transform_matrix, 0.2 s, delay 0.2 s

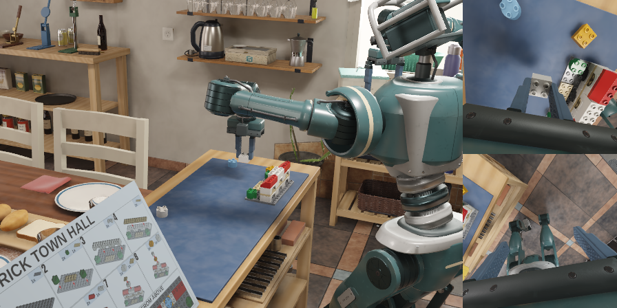R 323 -141 317, 0 0 -100, 0 -100 0, 110. L 461 278 98, 1 0 -100, -74 -68 0, 30. Base. Camera -1013 1104 722, 83 -44 -35, -46 -89 2
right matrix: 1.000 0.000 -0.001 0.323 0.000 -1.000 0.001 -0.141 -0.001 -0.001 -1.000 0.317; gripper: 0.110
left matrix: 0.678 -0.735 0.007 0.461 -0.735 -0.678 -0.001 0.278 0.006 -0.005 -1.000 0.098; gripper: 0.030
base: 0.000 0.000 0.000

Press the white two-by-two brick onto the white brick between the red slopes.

right matrix: 1.000 0.000 0.000 0.323 0.000 -1.000 0.000 -0.141 0.000 0.000 -1.000 0.317
left matrix: 0.640 -0.768 -0.001 0.358 -0.768 -0.640 -0.002 0.241 0.001 0.002 -1.000 0.114; gripper: 0.000
